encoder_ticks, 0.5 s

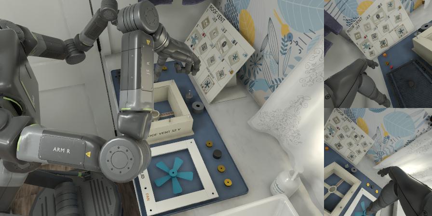R joints 92 36 -50 101 63 -110 50, 492 -179 347, 0 0 -100, 100 0 0, 96, tips 15 -12 123, 24 105 124, 6 106 125, -10 40 66, -22 39 60. L joints 41 29 -11 111 30 -106 20, 503 269 149, 0 0 -100, -100 0 0, 96, tips 15 12 123, 24 -105 124, 6 -106 125, -10 -40 66, -22 -39 60. Torso joints 347. Base. Camera 250 -701 822, 25 63 -74, 94 -35 2
3090,2454,1484,3196,2770,791,2618,96,15,-12,123,24,105,124,6,106,125,-10,40,66,-22,39,60,2517,2376,1917,3310,2393,837,2279,96,15,12,123,24,-105,124,6,-106,125,-10,-40,66,-22,-39,60,347,0,0,2048

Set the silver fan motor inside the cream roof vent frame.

3093,2449,1481,3195,2769,790,2621,96,15,-12,123,24,106,124,5,106,125,-10,40,67,-21,39,60,2514,2379,1921,3309,2395,840,2277,96,15,12,123,24,-105,124,6,-106,125,-10,-40,67,-21,-39,60,347,23,-92,2209
